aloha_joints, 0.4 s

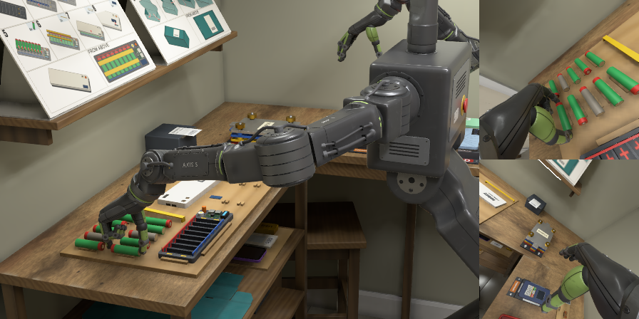R joints -40 76 92 136 98 -102 32, 267 -380 267, 0 0 -100, 100 0 0, 96, tips 15 -12 123, 21 106 124, 4 106 125, -13 107 122, -28 104 102. L joints 89 77 -104 91 72 -41 29, 517 469 30, 1 0 -100, -100 -9 -1, 41, tips 15 -7 124, 15 -83 125, 7 -43 74, -10 -40 65, -21 -39 59. Torso joints 346. Base. Camera -307 1585 721, 41 -84 -35, -90 -43 -3
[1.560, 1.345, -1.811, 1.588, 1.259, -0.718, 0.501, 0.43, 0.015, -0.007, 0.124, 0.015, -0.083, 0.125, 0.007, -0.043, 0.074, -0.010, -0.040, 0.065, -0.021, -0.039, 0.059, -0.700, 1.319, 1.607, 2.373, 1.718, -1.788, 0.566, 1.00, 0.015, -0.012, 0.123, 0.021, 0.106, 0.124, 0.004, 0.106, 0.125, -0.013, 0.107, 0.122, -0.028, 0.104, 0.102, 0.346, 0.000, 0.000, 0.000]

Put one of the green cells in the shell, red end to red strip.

[1.593, 1.419, -1.785, 1.701, 1.253, -0.801, 0.509, 0.26, 0.015, -0.021, 0.123, 0.016, -0.071, 0.124, 0.007, -0.043, 0.069, -0.010, -0.040, 0.060, -0.020, -0.039, 0.055, -0.699, 1.319, 1.608, 2.373, 1.719, -1.789, 0.566, 1.00, 0.015, -0.012, 0.123, 0.021, 0.106, 0.124, 0.004, 0.106, 0.125, -0.013, 0.107, 0.122, -0.028, 0.104, 0.102, 0.346, 0.000, 0.000, 0.000]
